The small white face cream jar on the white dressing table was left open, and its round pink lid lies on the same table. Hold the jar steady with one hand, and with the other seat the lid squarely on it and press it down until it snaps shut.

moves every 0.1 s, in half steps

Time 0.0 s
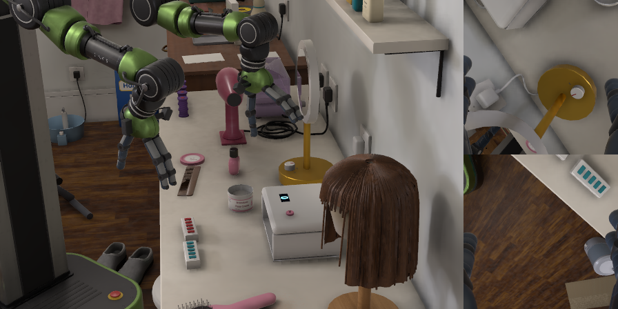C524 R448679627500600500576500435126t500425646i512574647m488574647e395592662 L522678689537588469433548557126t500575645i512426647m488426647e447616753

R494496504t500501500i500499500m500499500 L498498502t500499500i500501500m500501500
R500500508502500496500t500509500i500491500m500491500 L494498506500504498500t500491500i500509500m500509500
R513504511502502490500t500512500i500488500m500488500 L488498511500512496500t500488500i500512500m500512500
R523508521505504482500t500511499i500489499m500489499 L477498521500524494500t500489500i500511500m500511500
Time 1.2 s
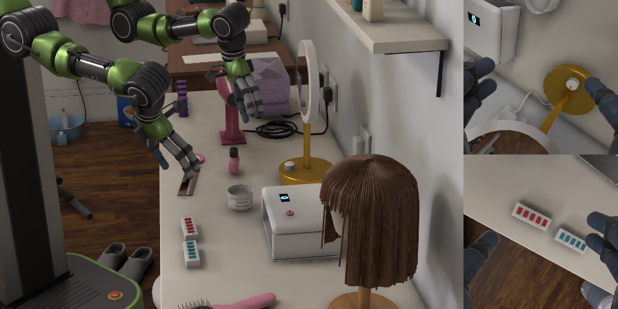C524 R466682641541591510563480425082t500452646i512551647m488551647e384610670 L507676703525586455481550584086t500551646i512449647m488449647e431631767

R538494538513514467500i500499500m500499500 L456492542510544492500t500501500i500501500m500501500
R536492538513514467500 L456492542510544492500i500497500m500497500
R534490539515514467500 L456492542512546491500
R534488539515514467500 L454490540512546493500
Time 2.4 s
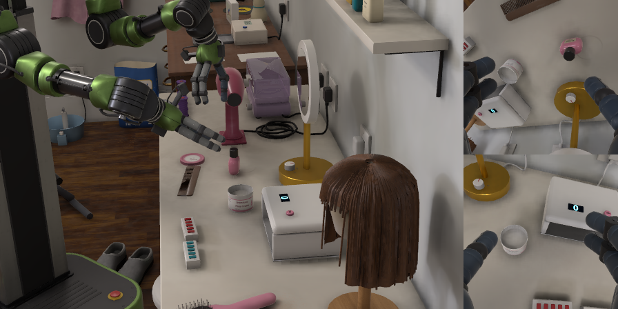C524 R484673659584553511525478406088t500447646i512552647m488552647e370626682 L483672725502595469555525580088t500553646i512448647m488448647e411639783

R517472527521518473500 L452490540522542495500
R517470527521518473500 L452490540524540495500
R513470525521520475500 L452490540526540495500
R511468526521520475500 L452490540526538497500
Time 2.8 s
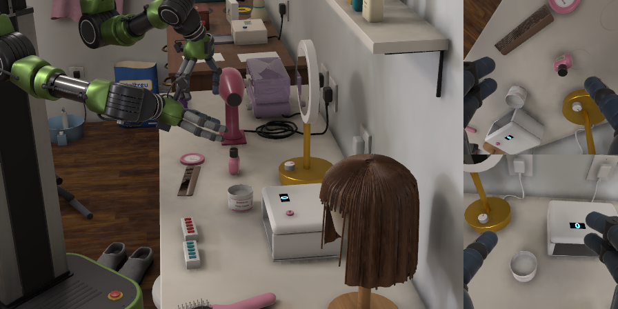C524 R488668664592539506512488401088t500447646i512552647m488552647e366629686 L475670732499599483574512566088t500553646i512448647m488448647e405640787

R509470524521520477500 L450492542528538497500
R507472522519516479500 L456492538524534497500
R505476516517514483500 L463494532522528497500
R500484510512508489500 L475496521514518499500
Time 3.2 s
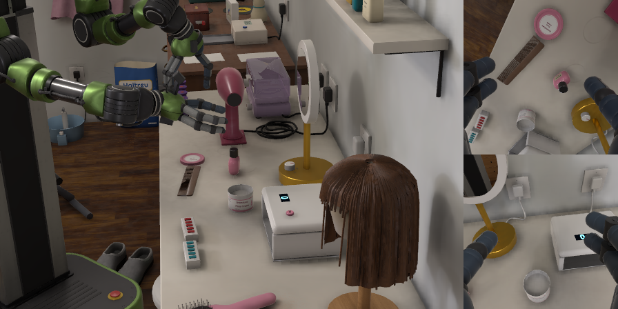C524 R489664667596528501501498400088t500447646i512552647m488552647e362632690 L468669739499600497586502552088t500553646i512448647m488448647e399641792

R498492504506504494500
hold
hold
hold
R498498502
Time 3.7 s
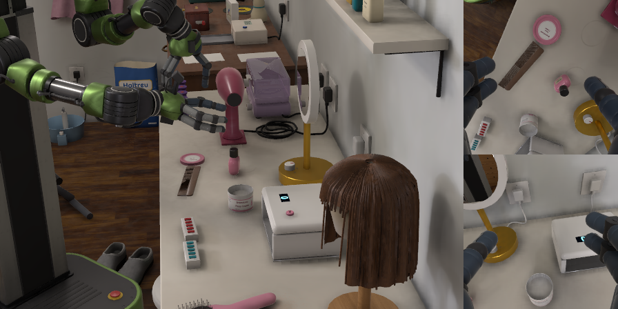C524 R489663667597526500500500400088t500447646i512552647m488552647e361633691 L467669739499600499587501550088t500553646i512448647m488448647e399641793

hold
hold
R498496504 L496498502
hold
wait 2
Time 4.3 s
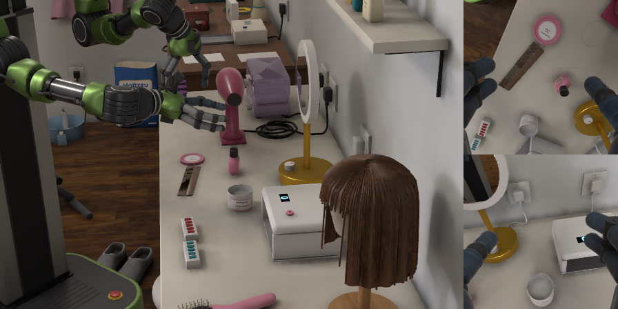C524 R489663668597526500500500400088t500447646i512552647m488552647e361633691 L466669739499600499587501550088t500553646i512448647m488448647e399641793

hold
R498500500 L498502500
R498510500e500512500 L498510500e502512498
R498522500e500526500 L498524500e502526498
R498538502e500542500 L498538500e502542498
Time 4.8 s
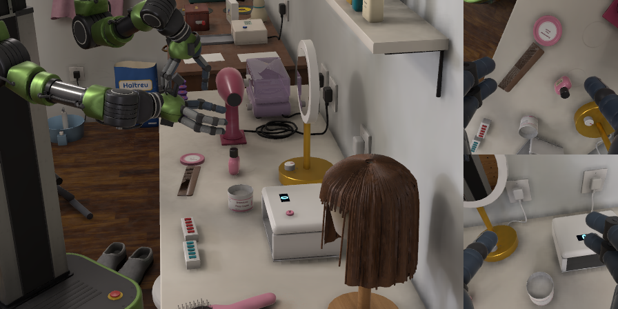C524 R489665668597526500500500400088t500447646i512552647m488552647e361634691 L466672739499600499587502550088t500553646i512448647m488448647e398643793

R498550502e502548500 L498550500e500548498
R498562502e504550498 L498560500e498552502
R498562500e504550498 L498562502e498552502
R498556500e502550498 L498558502e500552500
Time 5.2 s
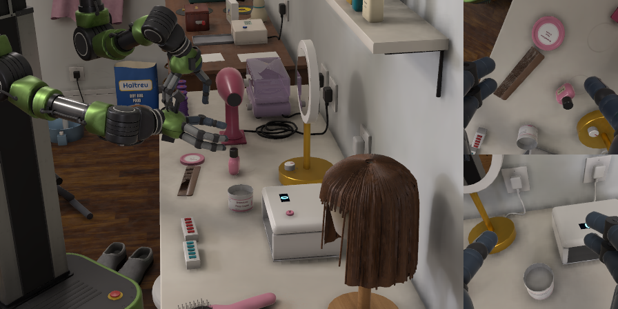C524 R489676668597526500500500400088t500447646i512552647m488552647e361643691 L466682739499600499587501550088t500553646i512448647m488448647e398651794

R498550500e502552500 L498552502e500552498
R498550500e502552500 L498550500e502552498
R498550500e502552500 L498550500e502552498
R498548500e500552500 L498548500e502552498
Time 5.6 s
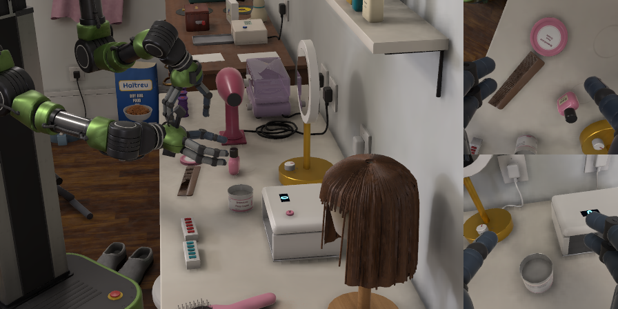C524 R489685668597526500500500400088t500447646i512552647m488552647e361652691 L466692739499600499587501550088t500553646i512448647m488448647e398660794

R498548500e500552500 L498548502e502552498
R498552502e502552500 L498552502e502552498
R498552502e502552500 L498552500e502552498
R498548502e502552500 L498550500e502552498
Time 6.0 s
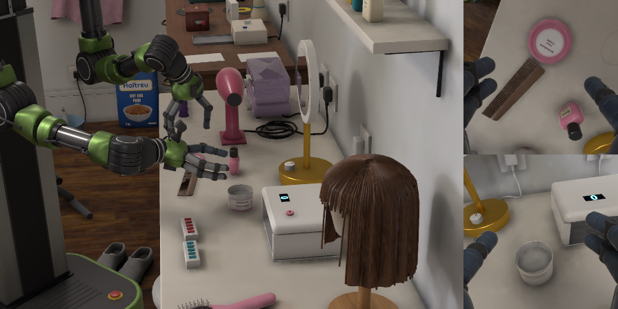C524 R489694668597526500500500400088t500447646i512552647m488552647e361661691 L466701739499600499587502550088t500553646i512448647m488448647e398670794

R498550500e502552500 L498550500e502552498
R498550500e502552500 L498550502e502552498
R498550500e502552500 L498552502e502552498
R498544500e500552500 L498546500e502552498
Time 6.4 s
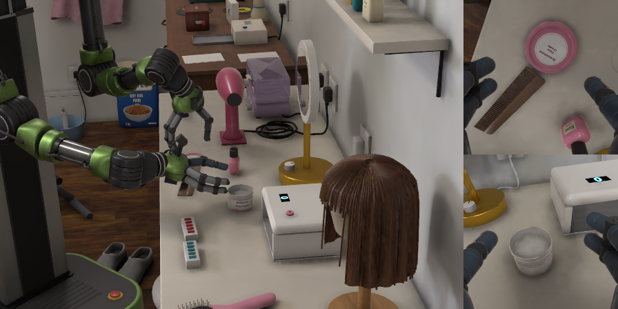C524 R489703668597526500500500400088t500447646i512552647m488552647e361670691 L466710740499600499587502550088t500553646i512448647m488448647e398679794

R498538500e500552500 L498538500e504552496
R498526502e500540500 L498524500e504538496
hold
R498502502
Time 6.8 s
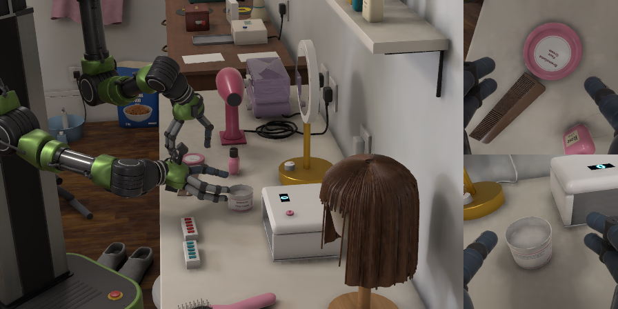C524 R489708668597526500500500400088t500447646i512552647m488552647e361678691 L466714739499600499587501550088t500553646i512448647m488448647e399686793

hold
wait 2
R502518510t500504500i500495500m500495500 L500512510t500495500i500504500m500504500
R507540518 L503524520
R525560527t500504500i500495500m500495500 L505540528i500504500m500504500
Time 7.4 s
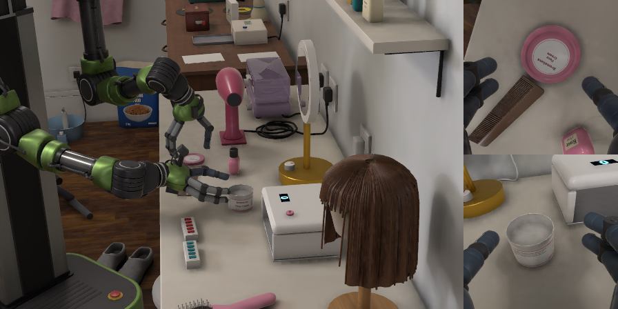C524 R490710669597526500500500400082t500450646i512548647m488548647e361678691 L467716741499600499587502550082t500550646i512450647m488450647e398686794

R541566528t500504500i500496500m500496500 L505548530t500497500
R547550522t500502500i500498500m500498500 L503544522t500499500
R539532512t500506500i500495500m500495500 L501530512
R522512503t500501500i500499500m500499500 Lt500501500
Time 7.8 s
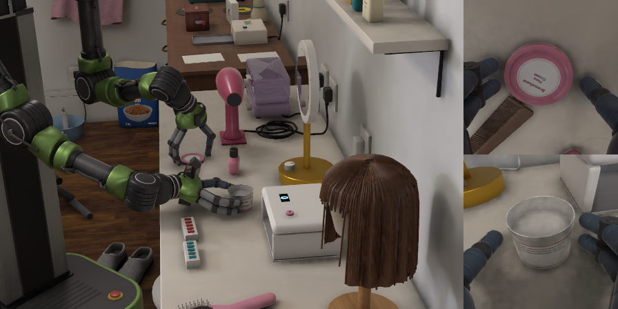C524 R496719673597526500500500400076t500453646i512545647m488545647e370673689 L467722745499600499587502550079t500548646i512452647m488452647e395686797

Rt500505500i500495500m500495500
Rt500499500i500501500m500501500
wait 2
Lt500502500
hold
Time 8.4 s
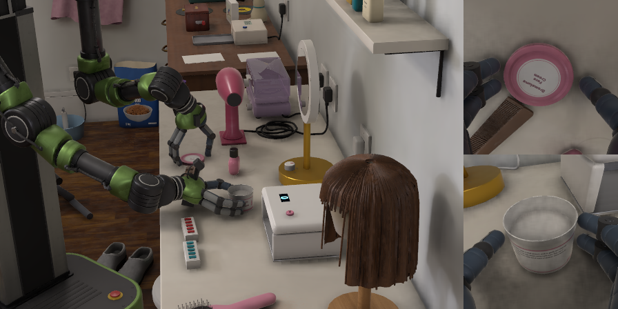C524 R498720673597526500500500400073t500454646i512544647m488544647e372672688 L467723744499600499587501550078t500548645i512453647m488453647e395686797

Lm500500499
R500500500 Li500500499
hold
L498506502
Li500499500
Lm500500501
L498506502500500502500
Lt500503501i500500501
R498502502t500504500i500496500m500496500 Lt500496501i500505501m500505501
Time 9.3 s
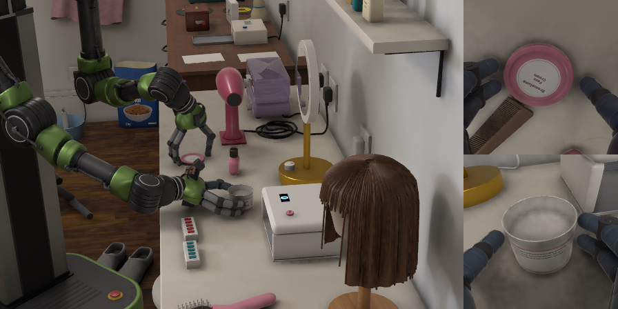C524 R498721673597526500500500400073t500454646i512544647m488544647e373671688 L467723745500600499587501550078t500548645i512452646m488453646e395686797

Rt500512500i500488500m500488500 L498506502t500488500i500513500m500512500
Ri500488500m500488500 L498506502i500512500
Rt500503500i500498500m500498500 Lt500489500i500511500m500512500
Rt500502499i500499500m500500499 Lt500498500i500501500m500500499
Rt500507498i500496499m500497499 Lt500494500i500503500m500503500
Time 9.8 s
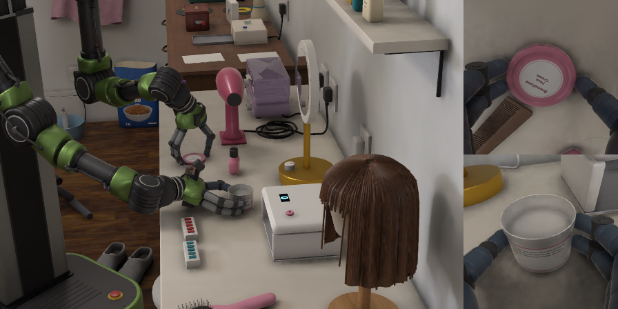C524 R498721673597526500500500400060t500461646i512538647m488537647e373671688 L468723745500600499587501550066t500543646i512460647m488460647e395686797

Rt500510498i500493499m500493499 Lt500489499i500506499m500506499
Li500507500m500507500
Rt500511499i500490499m500490499 Lt500487498i500509499m500509499
Ri500489499 L496498500i500510499
L496488500t500488499m500510499
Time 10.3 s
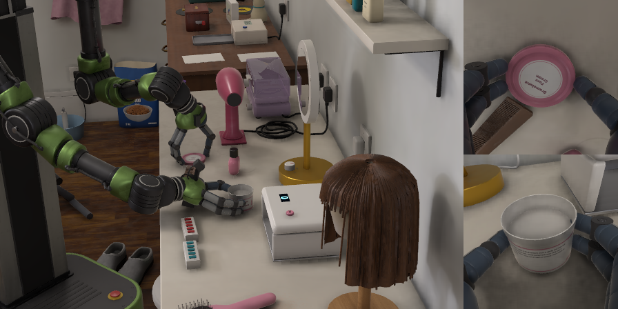C524 R498721673597526500500500400057t500462645i512537647m488536646e373671688 L468723745499600500587501550065t500542645i512460646m488460646e395686797

Rt500511498 L500470494500502500500
L503452484500506500500
L510444466500518500500
L518444445500532500500
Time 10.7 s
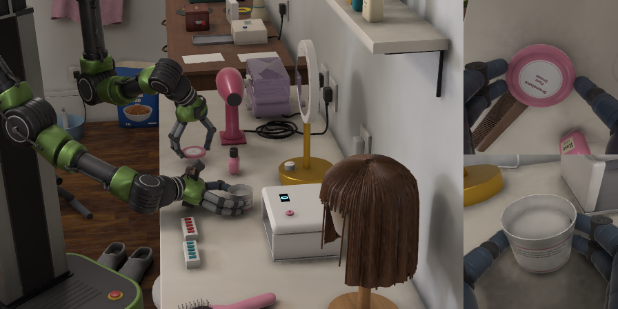C524 R498721673597526500500500400057t500462645i512537647m488536646e372671688 L468716742499600500589501547065t500542645i512460646m488460646e397686795

L527450423500542500500
L532454407500546500500
L537462392500546500500
L541468386498544500500
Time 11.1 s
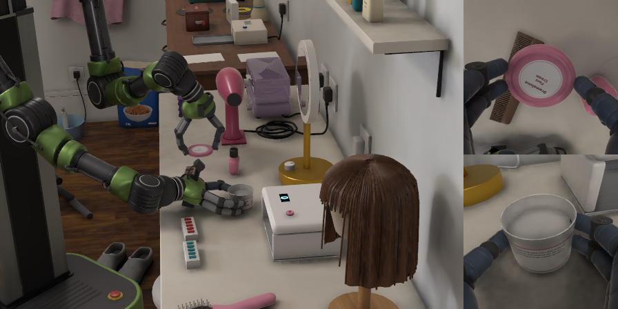C524 R498721673597526500500500400057t500462645i512537647m488536646e372671688 L474708727499600500598501522065t500542645i512460646m488460646e406685784

L545476380498542500500
L545480380498542500500
L547484378498542500500
L547488380498542498500
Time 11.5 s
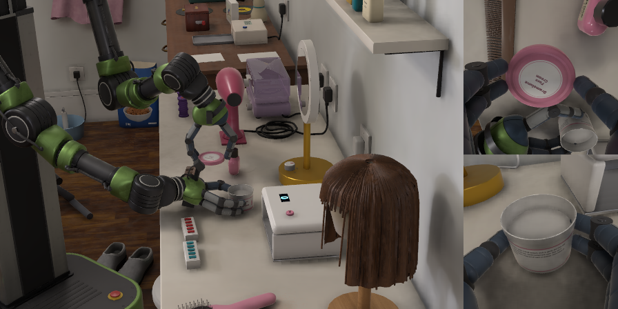C524 R498721673597526500500500400057t500462645i512537647m488536646e372671688 L483705703498600501600502493065t500542645i512460646m488460646e416681770

L549494380498542498500
L549498384498544498500
L549502392498544500500
L548506402498546500500
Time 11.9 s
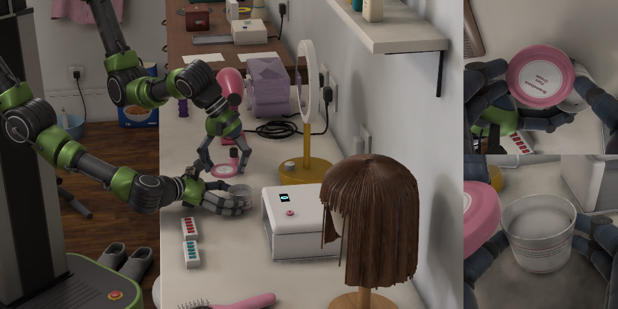C524 R498721673597526500500500400057t500462645i512537647m488536646e372672688 L492705683498600501594502467065t500542645i512460646m488460646e425674757

L545510420498546500500
L541514438498544498500
L534514462498534498500
L525514481498524498500
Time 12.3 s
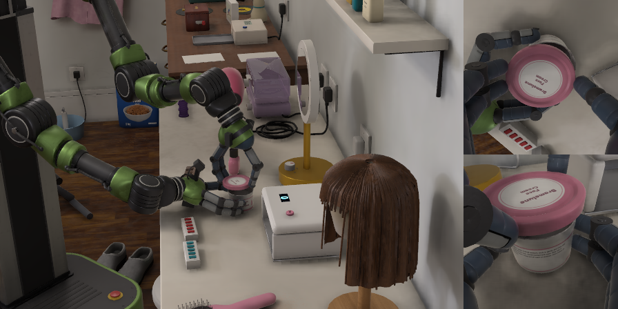C524 R498721673597526500500500400057t500462645i512537647m488536646e372672688 L498707673499600502585502447065t500542645i512460646m488460646e432667749

L514508495
hold
L500500502
L500500502498500500500
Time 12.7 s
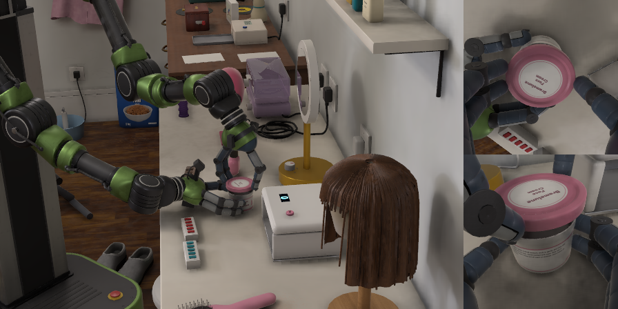C524 R498721673597526500500500400057t500462645i512537647m488536646e372672688 L500708672499600501582501442065t500542645i512460646m488460646e433667749

hold
hold
L498506502
L496512504
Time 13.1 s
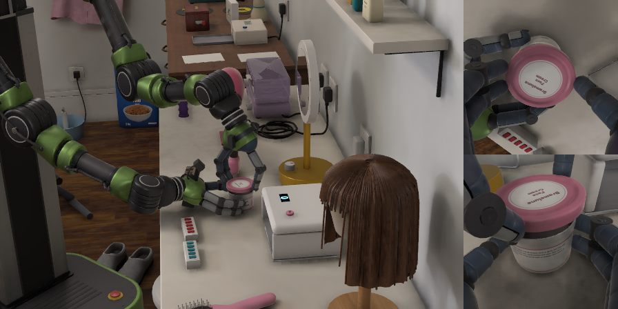C524 R498721673597526500500500400057t500462645i512537647m488536646e372672688 L500708672499600500582501442065t500542645i512460646m488460646e433667749

L496516504
L496514504
L498514502
L498514502
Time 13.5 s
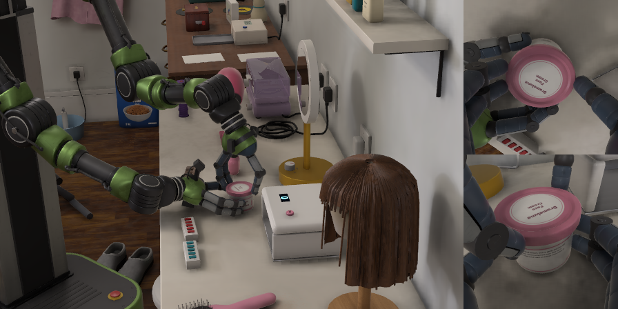C524 R498721673597526500500500400057t500462645i512537647m488536646e372672688 L500711673499600500582501442065t500542645i512461646m488460646e433668750

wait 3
L498500500t500494500i500505500m500505500
L498498500t500499500i500500501m500500501
Lt500501500i500498500m500498500
L498496502t500503500i500497500m500497500
L500486500t500503500
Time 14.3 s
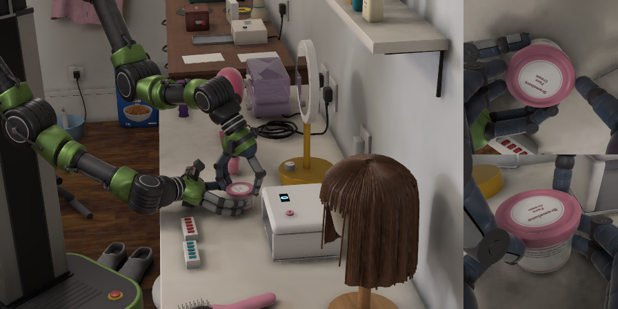C524 R498721673597526500500500400057t500462645i512537647m488536646e372672688 L500712673499600500582501442069t500544645i512458647m488458647e433668750

L500476500t500499500i500504500m500504500
L500476500t500499500i500512500m500512500
Li500512500m500512500
Li500511500m500512500
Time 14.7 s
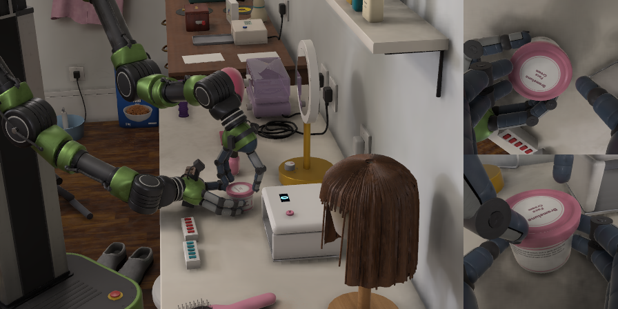C524 R498721673597526500500500400057t500462645i512537647m488536646e372672688 L500709673499600500582501442061t500544645i512467647m488466647e433667750

Lt500488499i500505499m500505499
Lt500496500i500503500m500503500
Lt500490500i500502500m500502500
Lt500497500i500503500m500503500
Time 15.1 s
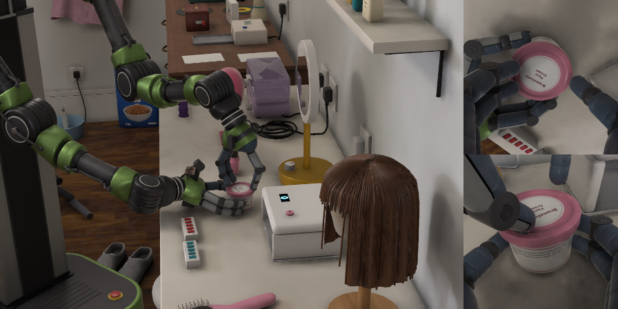C524 R498721673597526500500500400057t500462645i512537647m488536646e372672688 L500709673499600500582501442048t500537645i512472647m488472647e433667750

Lt500486498i500510498m500510498
Lt500496500i500501500m500501500
Lt500496501i500498501
Lm500496501
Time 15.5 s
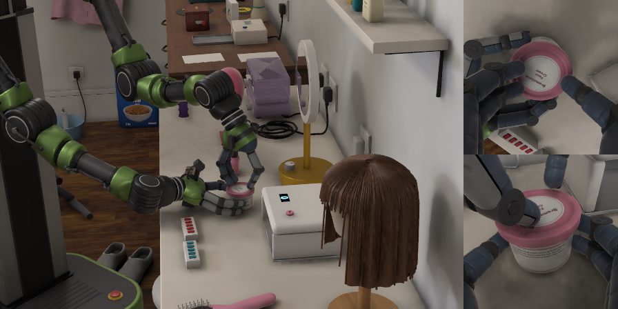C524 R498721673597526500500500400057t500462645i512537647m488536646e372672688 L500709673499600500582501442036t500529645i512476646m488475646e433667750

hold
L498506500i500499500
L498514500
L498520500
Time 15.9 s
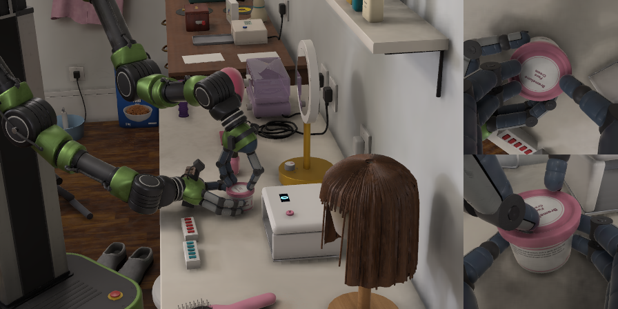C524 R498721673597526500500500400057t500462645i512537647m488536646e372672688 L500709672500600500582500442037t500527645i512473647m488474647e433667750

L498526502
L498534502t500501500
L498540502502500502500
Lt500502501
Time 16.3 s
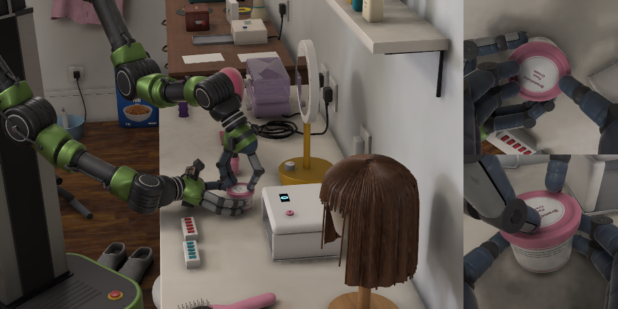C524 R498721673597526500500500400057t500463645i512537647m488537646e373671688 L501709672500600500582500442037t500526644i512471646m488472646e434667749

L496538504t500503501
hold
Lt500504502i500503501m500501501
hold
Rt500508499i500492498m500493499 L494534504t500505502
Rt500503500i500497500m500498500 L494518504i500504501
R498498500t500499500i500501500m500501500 L494502504
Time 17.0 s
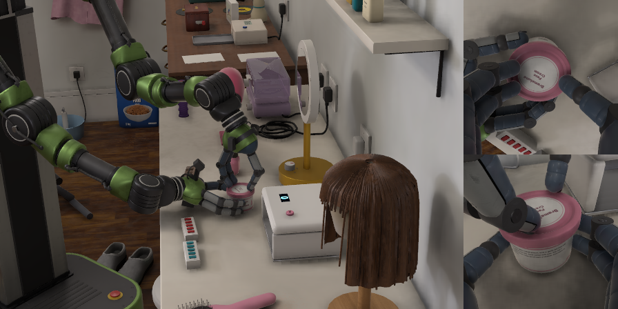C524 R498721673597526500500500400058t500462645i512537647m488537646e373671688 L501709672500600500582500442037t500527645i512472646m488473646e434667749

R496498500t500498500i500502500m500502500 L496492504t500505502i500504501m500501501
R492498500t500497500i500503500m500503500 L496484502t500510502i500498501m500496501
R486498501t500496500i500504500m500504500 L496474502t500519501i500486501m500487500
R474494503t500488500i500511500m500512500 L496462504t500519499i500480500m500482500
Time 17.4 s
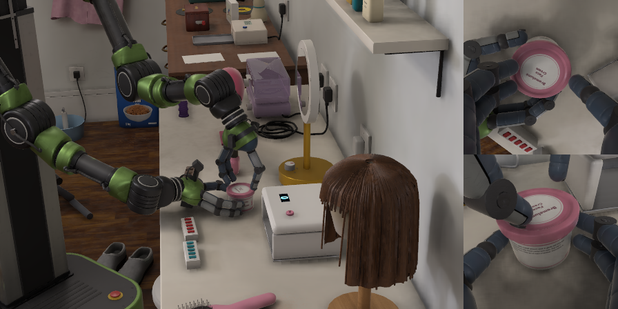C524 R497721672597526500500500400066t500458645i512541647m488541647e371672689 L500707672499600501582501442058t500541647i512467648m488466647e433667749

R446490502 L492436508t500510498
R418486502 L487412515
R400476500 L477398525i500497499
R398468503 L469400533t500499500
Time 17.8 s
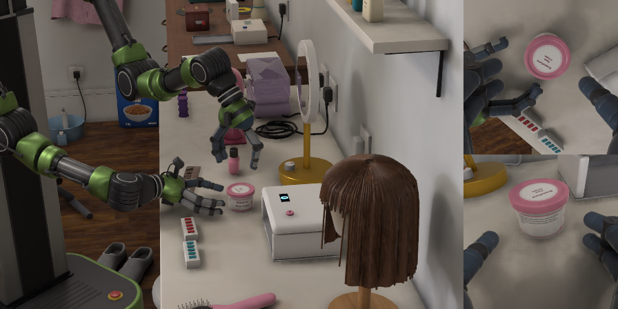C524 R484718672596526500500500400084t500449645i512550647m488550647e358679693 L498692675499600500582501442075t500547645i512455647m488455647e434667749

R416464502 L470418535
R438468503 L473440531
R466478502 L483466521
R484490501
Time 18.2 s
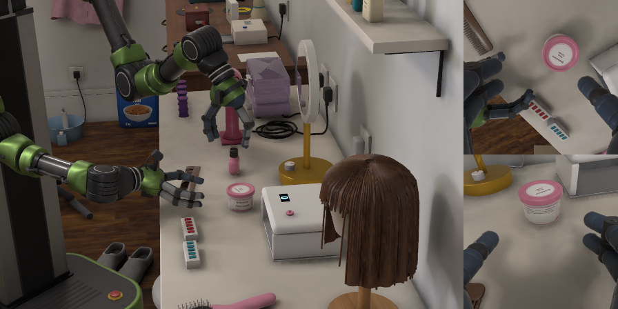C524 R473713673596526500500500400085t500448645i512550647m488550647e346683698 L494682680499600500582501442075t500547645i512455647m488455647e433668750

hold
hold
hold
hold
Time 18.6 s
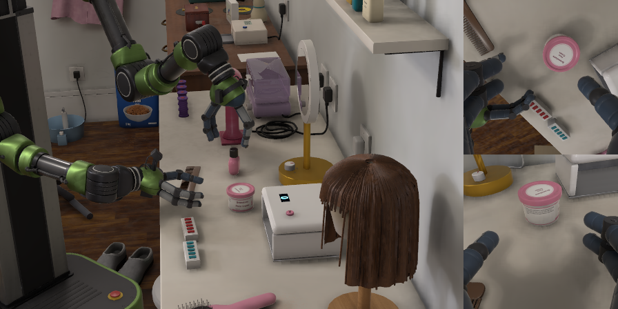C524 R473713673597526500500500400085t500448645i512550647m488550647e346683698 L494682680499600501582501442075t500547645i512455647m488455647e433667750

hold
hold
hold
hold
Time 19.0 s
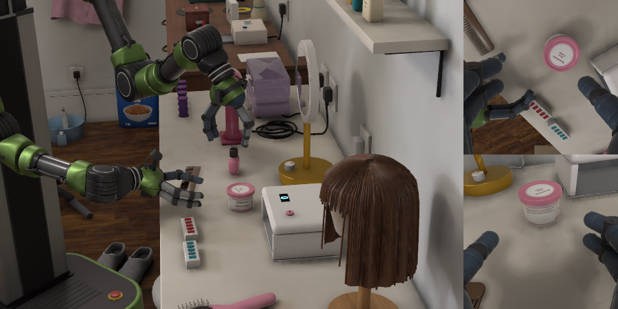C524 R473713673597526500500500400085t500448645i512550647m488550647e346683698 L494682680499600501582501442075t500547645i512455647m488455647e433667750

done
